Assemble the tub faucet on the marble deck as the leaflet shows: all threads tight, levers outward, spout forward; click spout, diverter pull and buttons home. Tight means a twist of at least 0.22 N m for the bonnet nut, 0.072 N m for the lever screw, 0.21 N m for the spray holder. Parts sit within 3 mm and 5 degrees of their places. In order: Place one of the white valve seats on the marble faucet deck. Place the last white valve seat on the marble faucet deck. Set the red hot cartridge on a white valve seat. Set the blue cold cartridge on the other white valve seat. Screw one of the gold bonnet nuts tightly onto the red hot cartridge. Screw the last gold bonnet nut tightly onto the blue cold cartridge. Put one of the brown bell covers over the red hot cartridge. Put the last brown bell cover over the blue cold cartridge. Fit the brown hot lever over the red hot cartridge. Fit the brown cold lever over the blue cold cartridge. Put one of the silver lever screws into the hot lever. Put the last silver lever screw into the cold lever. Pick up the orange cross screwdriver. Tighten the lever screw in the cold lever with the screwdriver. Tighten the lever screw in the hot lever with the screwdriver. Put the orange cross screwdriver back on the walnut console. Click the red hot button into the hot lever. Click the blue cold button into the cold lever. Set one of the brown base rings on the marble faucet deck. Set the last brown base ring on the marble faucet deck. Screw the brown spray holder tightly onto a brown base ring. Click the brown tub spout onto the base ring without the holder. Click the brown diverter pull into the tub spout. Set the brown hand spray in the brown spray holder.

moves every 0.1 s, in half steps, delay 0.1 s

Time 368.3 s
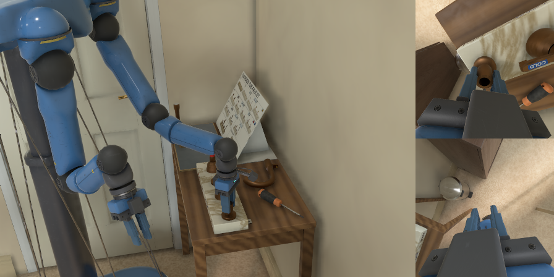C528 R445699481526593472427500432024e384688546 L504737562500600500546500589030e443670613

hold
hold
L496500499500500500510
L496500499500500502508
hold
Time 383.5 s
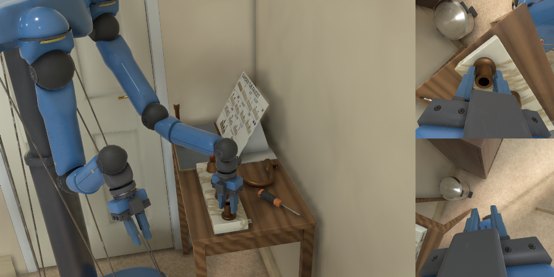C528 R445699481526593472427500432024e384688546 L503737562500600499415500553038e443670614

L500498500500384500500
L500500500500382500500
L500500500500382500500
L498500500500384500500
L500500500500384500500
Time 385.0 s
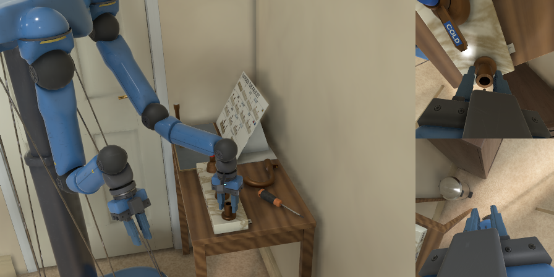C528 R445699481526593472427500432024e384688546 L504737562500600501594500466038e443670613

L500500500500384500500
L500500502500392500484
L500498502500432500500
L500498500
hold
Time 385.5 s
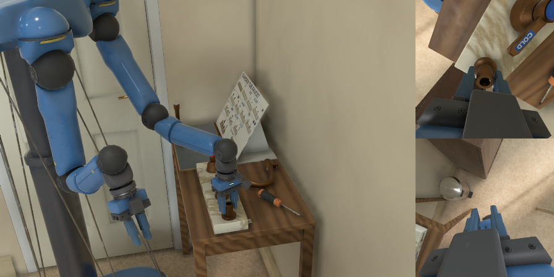C528 R445699481526593472427500432024e384688546 L504737562500600501582500557038e443670613

hold
hold
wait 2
L498500500500550500500
L498500500500600500500
L498500500500616500500
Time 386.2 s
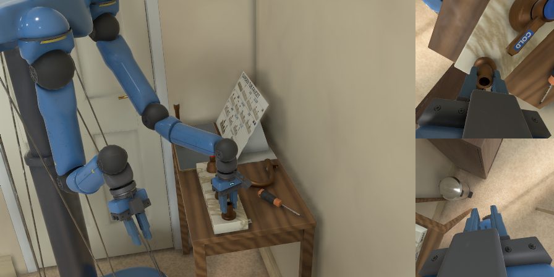C528 R445699481526593472427500432024e384688546 L504737562500600501589500545031e443670613

L498500500500616500500
L498500500500618500500
L498500500500618500500
L496500499500618500500
L496500499500618500500
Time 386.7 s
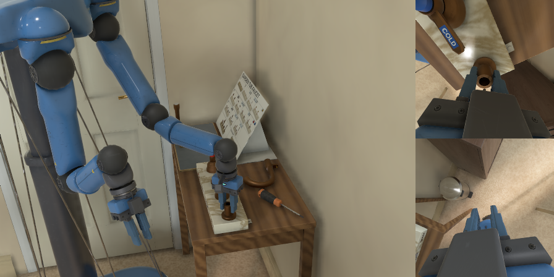C528 R445699481526593472427500432024e384688546 L504737562501600501580500440031e443670613

L496500499500618500500
L496500499500618500500
L496500499500618500500
L496500499500618500500
L496500499500618500500
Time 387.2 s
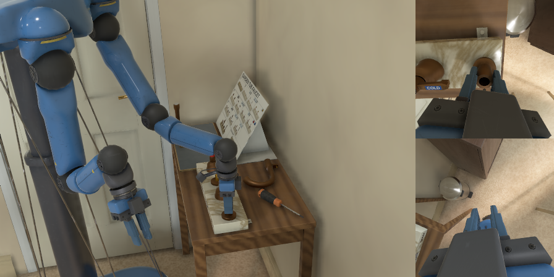C528 R445699481526593472427500432024e384688546 L504737562501600500481500402031e443670614

L496500501500618500500
L498500502500616500500
L498500502502618500500
L498500502502618500500
L498500502500618500500
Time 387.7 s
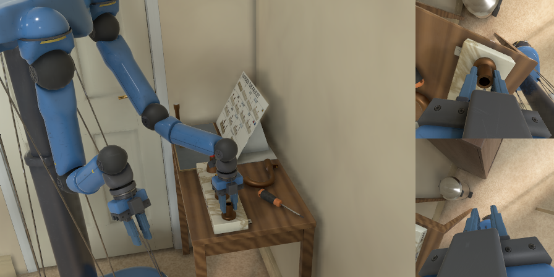C528 R445699481526593472427500432024e384688546 L504737562500600499404500474031e443670614

L498500502500618500500
L498500502500616500500
L498500500500616500500
L498500500500616500500
L498500500500618500500
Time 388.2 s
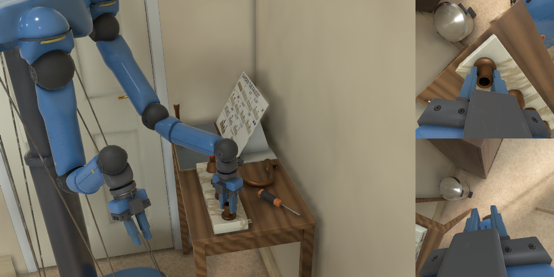C528 R445699481526593472427500432024e384688546 L504738562499600500434500575031e443670613

L498500500500618500500
L498500500500616500500
L498500500500608500500
L498500500500568500500
L498500500500524500500
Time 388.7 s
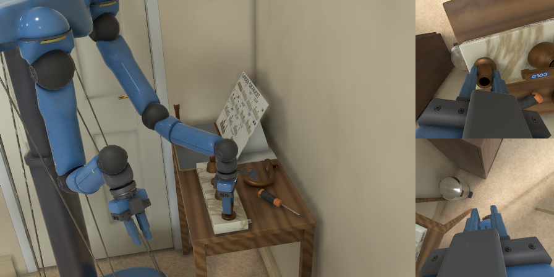C528 R445699481526593472427500432024e384688546 L504738562500600500536500593031e443670613

hold
hold
L498500500500500500510
L498500500500500500508
hold
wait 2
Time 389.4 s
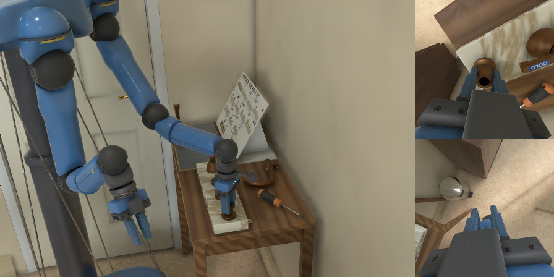C528 R445699481526593472427500432024e384688546 L504738562500600500546500589031e443670613

hold
L502498500500474500500
L502498500500432500500
L500500500500404500500
L500500500500396500500
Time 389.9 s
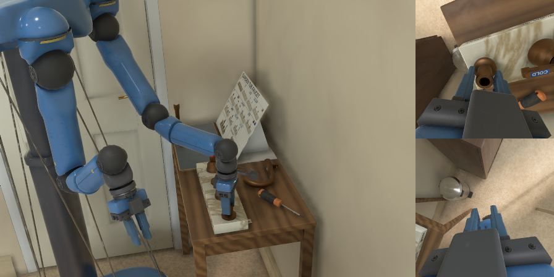C528 R445699481526593472427500432024e384688546 L504738562499600500523500597039e443670613

L500500500500394500500
L500498500500394500500
L500498500500394500500
L500500500500394500500
L500500500500394500500
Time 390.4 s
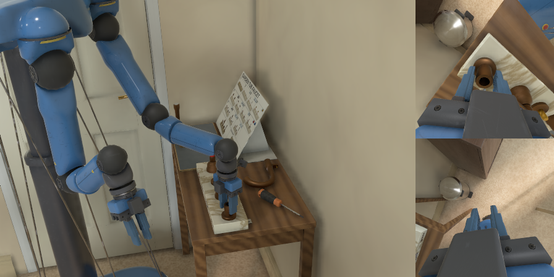C528 R445699481526593472427500432024e384688546 L504737562499600500430500572039e443670613

L500500500500394500500
L498500502500396500500
L498500502500396500500
L500498500500394500500
L500498500500394500500
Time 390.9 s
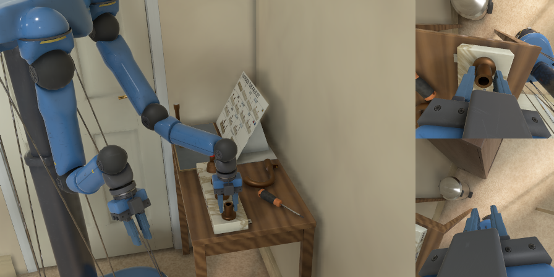C528 R445699481526593472427500432024e384688546 L503738562500600499402500480039e443670614

L500500500500394500500
L500500500500394500500
L500498500500418500484
L500498500500462500500
L500500500
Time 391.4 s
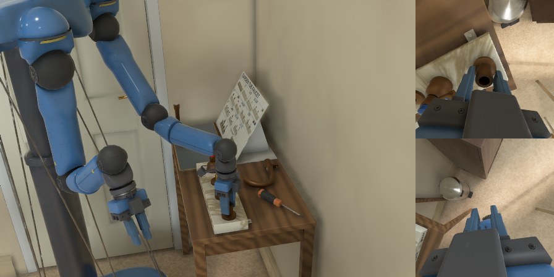C528 R445699481526593472427500432024e384688546 L504738562501600500459500409039e443670614

hold
hold
hold
hold
hold
L500500500500544500500
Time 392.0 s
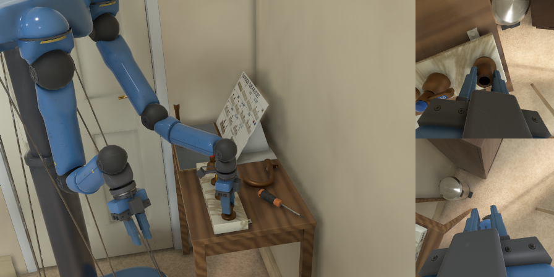C528 R445699481526593472427500432024e384688546 L504738562501600500462500407031e443670614

L500500500500586500500
L498500500500600500500
L498500500500602500500
L498500498500602500500
L498500498500604500500
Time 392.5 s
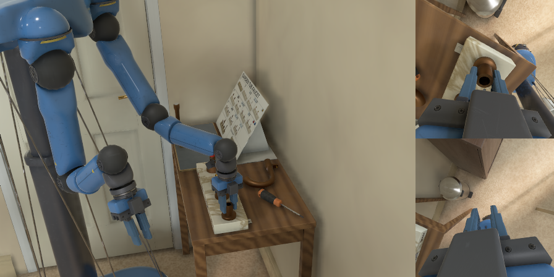C528 R445699481526593472427500432024e384688546 L504738562500600500407500463031e443670614

L498500498500604500500
L498500500500602500500
L498500500500602500500
L498500500500602500500
L496500497500602500500
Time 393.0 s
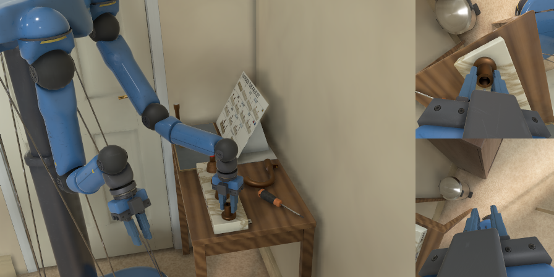C528 R445699481526593472427500432024e384688546 L504738562500600499418500557031e443670614

L496500499500602500500
L498500500500604500500
L500500500500600500500
L500500500502562500500
L500500500502522500500
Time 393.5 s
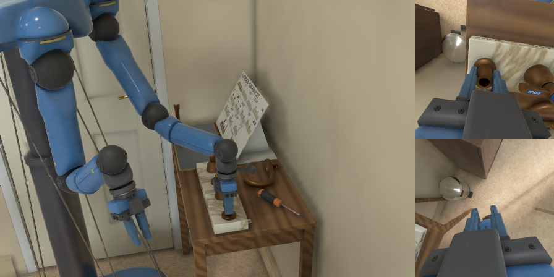C528 R444699481526593472427500432024e384688546 L503738562499600500494500600031e443670613

L500500500500504500500
L500500500500502500490
hold
L500500500500506500500
L500500500500522500500
L500500500500536500510
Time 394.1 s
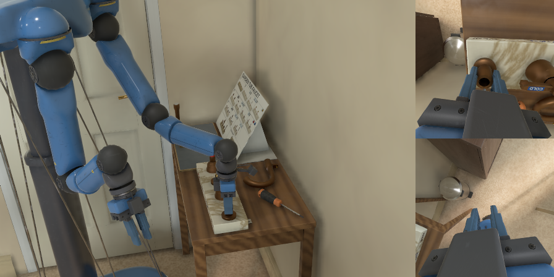C528 R445699481526593472427500432024e384688546 L503738562499600500500500600030e443670613

L500500500500530500500
hold
hold
hold
hold
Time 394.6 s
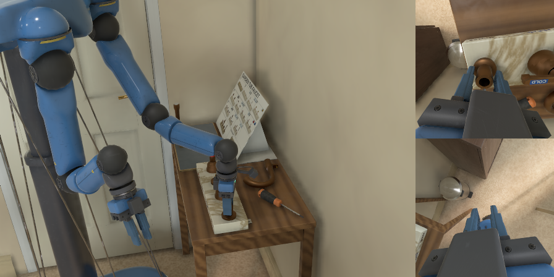C528 R445699481526593472427500432024e384688546 L504738562499600500515500599040e443670613

hold
hold
L500490500
L500480500
L500474500
L501470504502498500500
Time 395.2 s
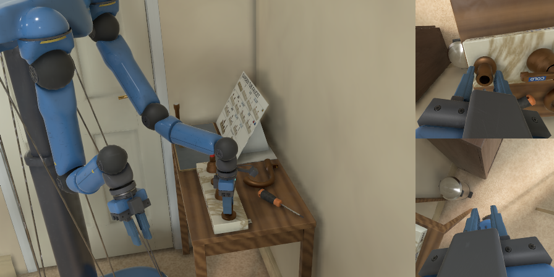C528 R445699481526593472427500432024e384688546 L504736562499600500516500599040e443670613

L514464526508484501500
L531460551512466500500
L545454575519450497500
L553450591525440496500
L559448596527436492500
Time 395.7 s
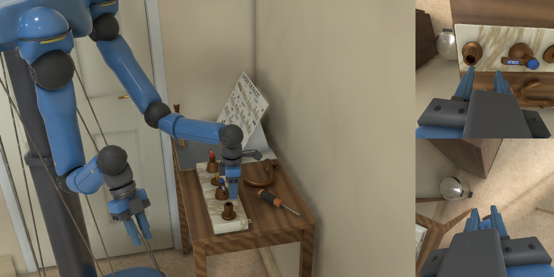C528 R445699481526593472427500432024e384688546 L510725572499600509492491599040e446669615

L558448598528436488500
L558446598526436486500
L558446598527436482500
L558446598529438480500
L558448598530440478500
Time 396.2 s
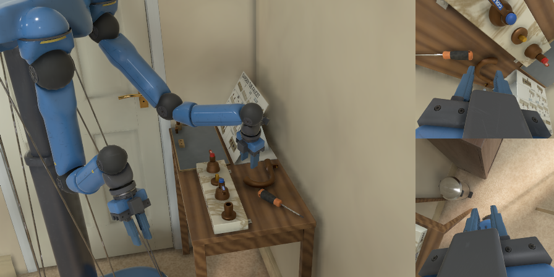C528 R445699481526593472427500432024e384688546 L526711599498595533435474571040e458662618

L560446598528442472500
L558446598529444470500
L557446595527446468500
L556448589527448468500
L544456573522458471500
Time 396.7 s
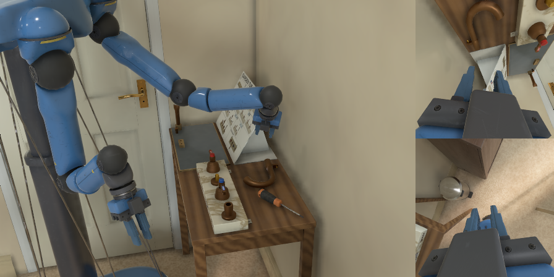C528 R445699481526593472427500432024e384688546 L543696626497584555403484518040e470650622

L533468553515472478500
L516484527510486487500
L505494507
hold
hold
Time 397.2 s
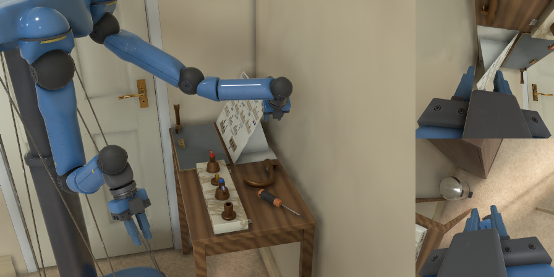C528 R445699481526593472427500432024e384688546 L551689638496576564400500494040e477642624

L500500500
hold
R500504500 L500504500
R500514500e500516500 L498514500e500516500
R500526500e500530498 L498526500e500530500
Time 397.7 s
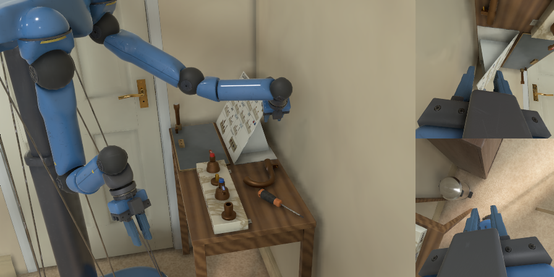C528 R445700481526593472427500432024e383688547 L551690638496576564400500494040e477642624

R500534500e500538498 L500536500e500538500
R500542500e498540502 L502542500e500538500
R500552500e495540505 L500550500e500540500
R500546500e497540504 L500544500e500540500
R498542502e498540502 L500542500e500540500
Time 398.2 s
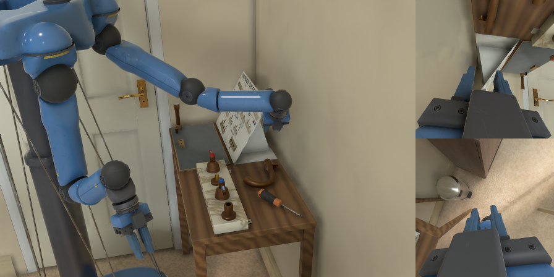C528 R445712481526593472427500432024e383698547 L550702638496576565400500494040e477652624

R498540502e500540500 L500540500e500540500
R500540500e500540500 L498540500e500542500
R500538500e502540498 L500538500e500540500
R500538500e500540500 L500538500e500540500
R500538500e500540500 L500536500e500540500
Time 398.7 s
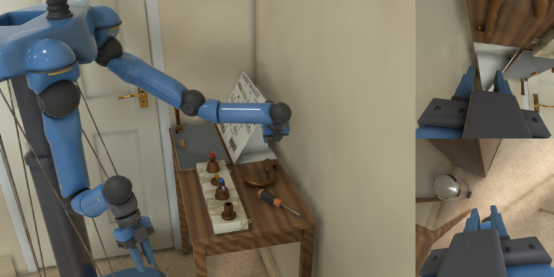C528 R445723481526593472427500432024e383709547 L550713638496576564400500494040e477663624

R500538500e500540500 L500540500e500540500
R498538500e502540498 L500538500e500540500
R500538500e500540500 L500538500e500542500
R500538500e500540500 L500538500e500540500
R500538500e500540500 L500538500e500540500
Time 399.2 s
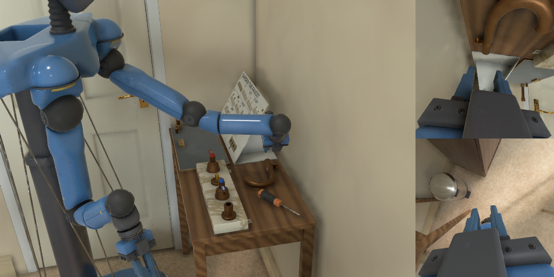C528 R445734481526593472427500432024e383720547 L550724638496576564400500494040e477674624

R500540500e500540500 L500540500e500540500
R500540500e500540500 L498540502e500542500
R498538500e500540500 L498538500e500540502
R498538500e500540500 L500538500e500540500
R500538502e500540500 L500538500e500540500
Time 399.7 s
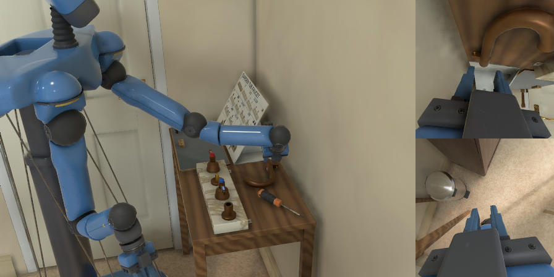C528 R445745481526593472427500432024e383731547 L550735638496576564400500494040e476686624

R500532502e503540496 L500532500e500540500
R500522500e505536495 L500522500e500536500
R500512498e505520497 L500510500e500520500
hold
hold
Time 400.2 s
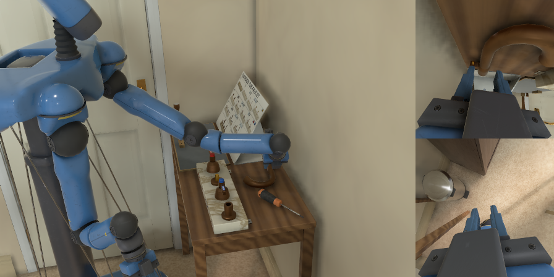C528 R445752481526593472427500432024e384741546 L551741638496576565400500494040e476695624

hold
hold
hold
L500524502500498500500
L500546502
L500548500500498500500
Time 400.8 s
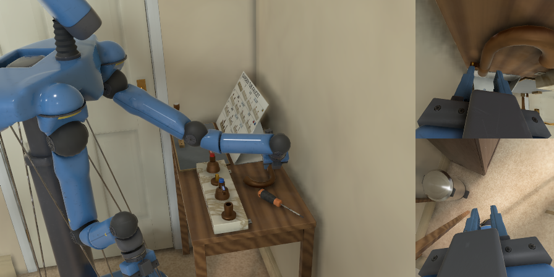C528 R445752481526593472427500432024e384740546 L550744638496576564400500494040e477694624

L502538500
L500522500
L500506500498500500500
hold
L500500500500500500460
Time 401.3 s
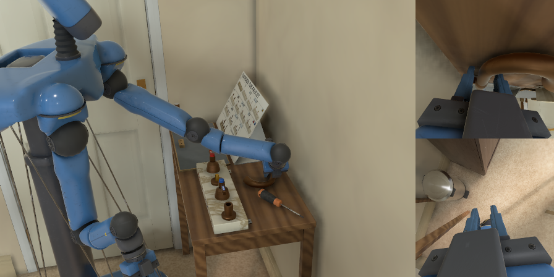C528 R445752481526593472427500432024e384740546 L551752638495576564400500493040e479691624

hold
hold
hold
hold
hold
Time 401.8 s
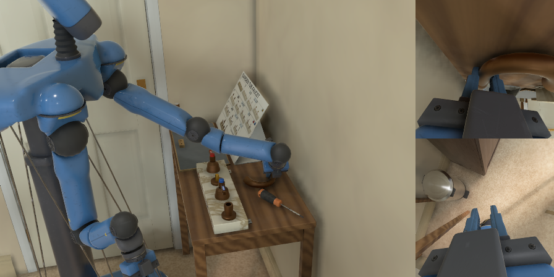C528 R445752481526593472427500432024e384740546 L551752638495576564400500493025e479690624

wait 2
R500496502 L500496500
R500490502e500492500 L500490500e498494500
R500482500e500480500 L500480500e500482500
R498472500e500470502 L498468500e500468500
R498464500e498462502 L498460500e502460500
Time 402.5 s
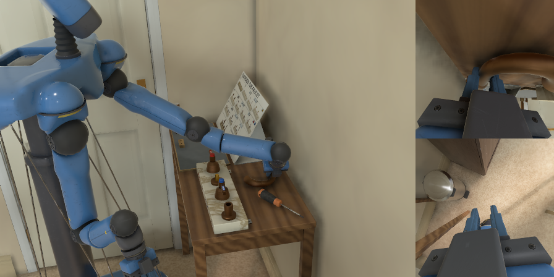C528 R445750481526593472427500432024e384739546 L551750638495576564400500493024e479689624

R498458500e500460500 L498450498e500460500
R498450500e505460495 L498444498e498466502
R498452500e505460495 L498448498e498464502
R500458500e500460500 L498456500e500460500
R500458500e500460500 L498456500500500502500e500458500
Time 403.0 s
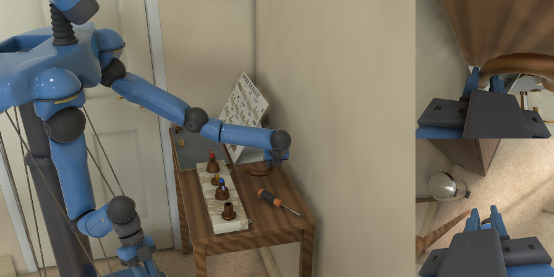C528 R445737481526593472427500432024e384728546 L551738638496576564400500493024e478679624

R498462500e500460500 L498458500e502458500
R498464500e498460502 L498460500e502458500
R498462500e498460502 L498458500e502458500
R500458500e500460500 L498454500e500460500
R500460500e500460500 L498456500e500458500
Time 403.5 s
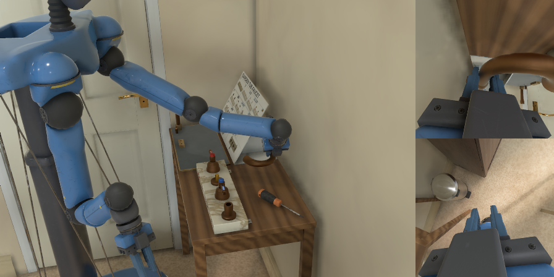C528 R445726481526593472427500432024e384717546 L551727638495576564400500493024e478668624

R498458500e500460500 L498458500e502458500
R498460500e500460502 L500458498e502458500
R498462500e498460502 L500458498e502458500
R498462500e500460500 L498458500e500460500
R498462500e500460502 L498460500e500460500
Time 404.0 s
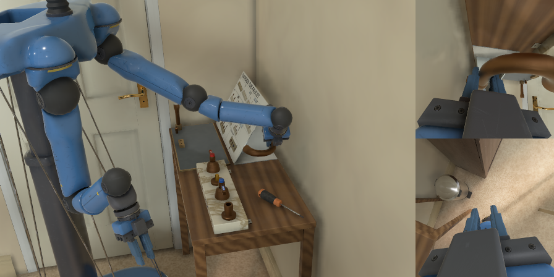C528 R445715481526593472427500432024e384706545 L551716638495576564400500493024e478657624

R500460500e500460500 L498458500e500460500
R500460502e500460500 L498456500e500458500
R498460500e500460502 L498458500e500458500
R498462500e498460502 L498460498e502458500
R498462500e500460502 L498458498e502458500
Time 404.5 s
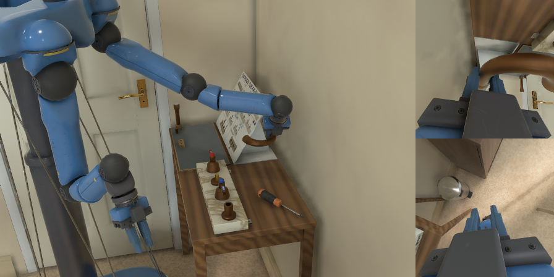C528 R445704481526593472427500432024e384695545 L551705638495576564400500493024e478646624

R498460500e500460500 L498456500e500460500
R500460500e500460500 L498458500e502458500
R500462500e500460500 L498460500e502458500
R498466500e497460504 L500462500e502456500
R498472500e493460507 L498470500e504452499
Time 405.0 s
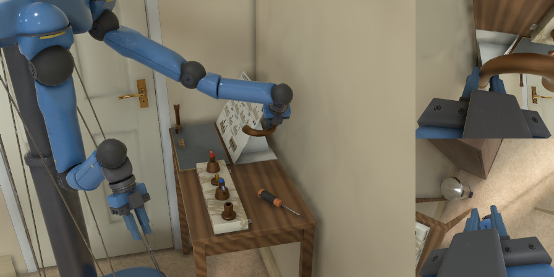C528 R445694481526593472427500432024e384684546 L551694638495576564400500493024e478635624

R498482500e495472505 L498478498e504466499
R498492500e498488502 Le502486500
hold
R500496500
hold
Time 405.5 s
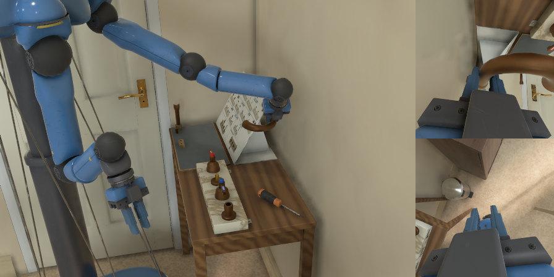C528 R445690481526593472427500432024e383678546 L551690638495576564400500493024e479629624

hold
L485502494488500498500
L471508488478498497500
L466512487476498496500
L466512485476500496500
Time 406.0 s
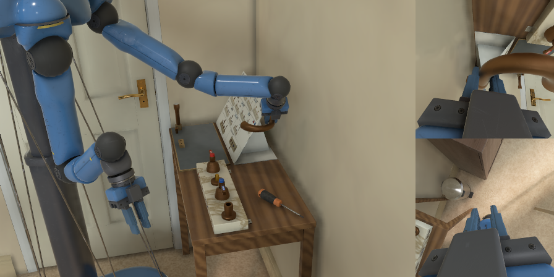C528 R445690481526593472427500432024e384679546 L548692637496582558400501492024e474638626

L453520477466498495500
L440524469455498491500
L431526463449498490500
L417530457439496491500
L406534452431496490500
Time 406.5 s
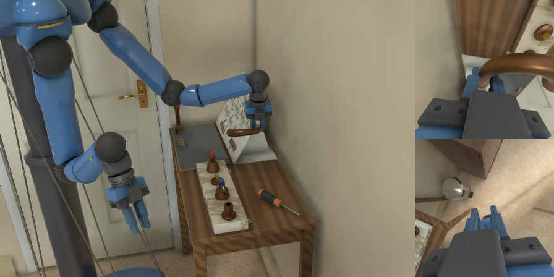C528 R445690481526593472427500432024e384678546 L534698629502597525401505490024e457658634

L402534449427496491500
L401532447424496493500
L403530447424496493500
L408526450428496493500
L429522463444496496500
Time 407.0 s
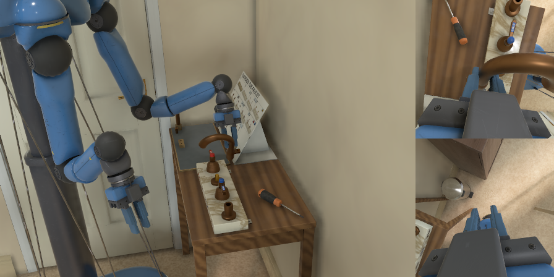C528 R445690481526593472427500432024e384678546 L507708616511590459402504483024e424676647

L455520477462498498500
L479514489
L494504497494498501500
hold
L500498500
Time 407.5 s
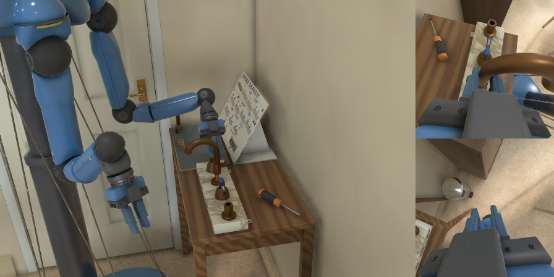C528 R445690481526593472427500432024e384678546 L496712610514574434402500480024e409678649

hold
L498506500500500500500
L498514500
L500512500
L500506502
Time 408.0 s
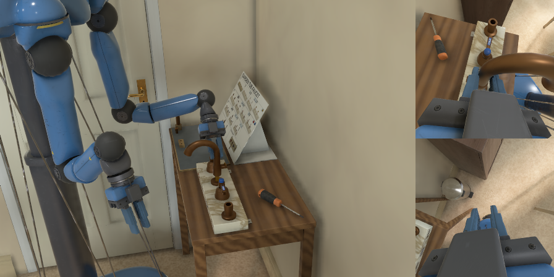C528 R445690481526593472427500432024e384678546 L496715610514574434402501480024e408678649

L499500504
L497498506
L497498506
L497498506
L497496506498500500500
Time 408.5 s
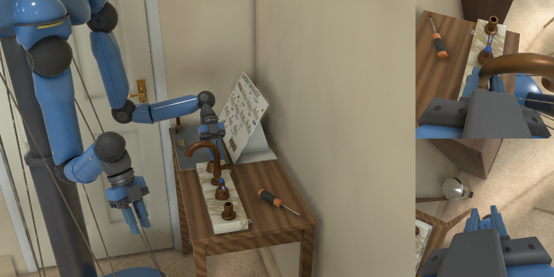C528 R445690481526593472427500432024e384678546 L496716611514574434402501480024e408678649

L497496508494500501500
L498496512490500501500
L498498512488500498500
L496498512486500498500
L497498510486500498500
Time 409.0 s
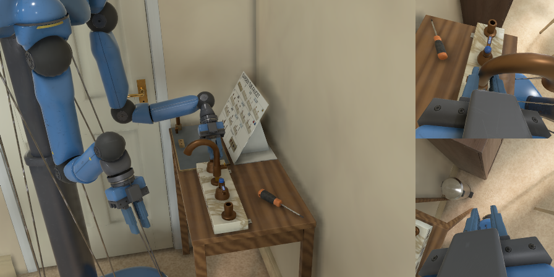C528 R445690481526593472427500432024e384678546 L496715613515568428402500480024e407678649

L499500508490500501500
L499500504494500501500
L500498502
hold
hold
